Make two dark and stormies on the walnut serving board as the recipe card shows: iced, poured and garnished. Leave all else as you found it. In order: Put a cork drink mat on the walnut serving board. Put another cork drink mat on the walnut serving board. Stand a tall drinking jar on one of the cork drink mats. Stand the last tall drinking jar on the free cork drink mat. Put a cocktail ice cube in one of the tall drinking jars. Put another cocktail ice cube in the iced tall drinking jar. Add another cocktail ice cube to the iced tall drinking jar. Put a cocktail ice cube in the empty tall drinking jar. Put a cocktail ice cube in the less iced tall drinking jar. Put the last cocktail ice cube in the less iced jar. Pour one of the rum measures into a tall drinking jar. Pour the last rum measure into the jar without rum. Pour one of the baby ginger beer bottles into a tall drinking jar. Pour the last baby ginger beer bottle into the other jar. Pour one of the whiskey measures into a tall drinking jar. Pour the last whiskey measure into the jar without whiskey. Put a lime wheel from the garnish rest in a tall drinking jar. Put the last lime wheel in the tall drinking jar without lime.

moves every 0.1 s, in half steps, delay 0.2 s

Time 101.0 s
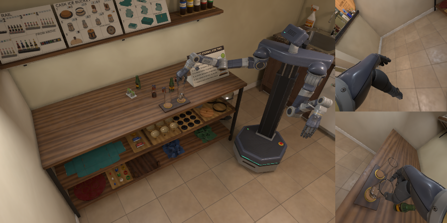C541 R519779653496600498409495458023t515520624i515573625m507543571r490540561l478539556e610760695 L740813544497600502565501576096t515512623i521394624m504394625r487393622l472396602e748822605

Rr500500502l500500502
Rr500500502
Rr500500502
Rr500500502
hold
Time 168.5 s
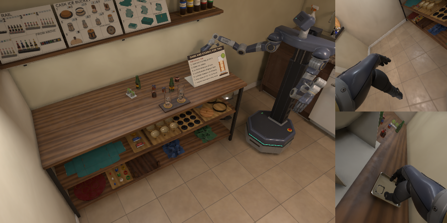C541 R587807807496600499408496461023t515520624i516573625m506544575r490540566l479539559e681780800 L755813608497600503582501557096t515512623i521394624m504394625r487393622l472396602e778822664

hold
hold
R502498498
R502498498
R502504498
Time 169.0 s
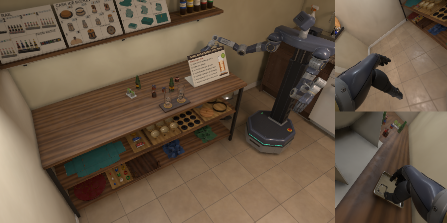C541 R587809806496600498409496459023t515520624i516573625m506544575r490540566l479539559e682782799 L755813608497600503582501557096t515512623i521394624m504394625r487393622l472396602e778822664

R500518498
R500532498
R500538498500498500500
R500534498
R500524498
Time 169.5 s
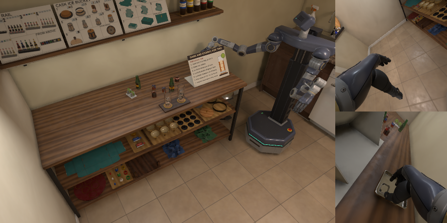C541 R587814806496600498409496459023t515520624i516573625m506544575r490540566l479539559e682783798 L755813608497600503582501557096t515512623i521394624m504394625r487393622l472396602e778822664

R502514498
R502506500
hold
hold
Rt499504500i499496500
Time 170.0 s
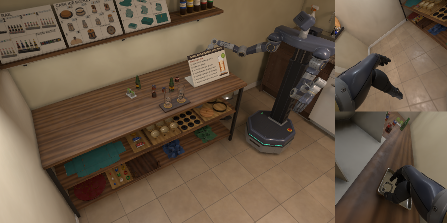C541 R586819806496600498409496459023t515521624i516573625m506544575r490540566l479539559e682785797 L755813608497600503582501557096t515512623i521394624m504394625r487393622l472396602e778822664

hold
hold
Rt500504500i500496500
Rt500504500i500496500
Rt500500501i500498500
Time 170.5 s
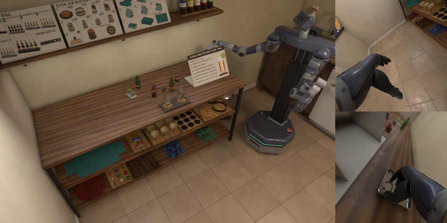C541 R586820806496600498409496459018t515524624i515570625m506543575r490540566l479539559e682785797 L755813608497600503582501557096t515512623i521394624m504394625r487393622l472396602e778822664

Rt501503499i501497499m500500499
Rt501507498i501493498m500500497r500500498l500501498
Rt501511497i501490497r500500497l500500497
Ri501490498m500500497l501500497
Rm500500497r500500497l501500498
